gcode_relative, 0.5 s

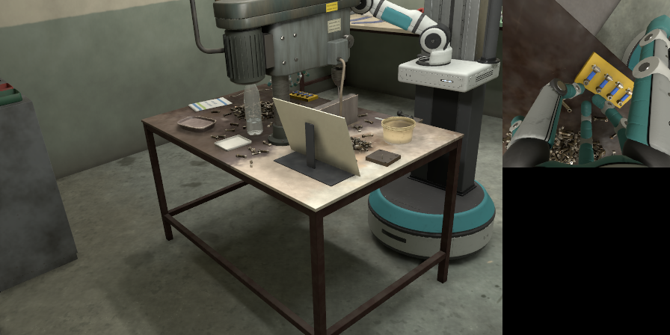R 334 -629 76, -7 2 -100, 32 95 -1, 20, tips 0 -18 146, 110 -36 132, 11 15 146, -10 14 146, -113 -37 129. Base. Camera 1956 1125 728, -54 -73 -42, -77 63 -9

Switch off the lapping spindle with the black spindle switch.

G91 G1 X0.3 Y0.0 Z48.3 A0.0 B0.0 C0.0 S20.7
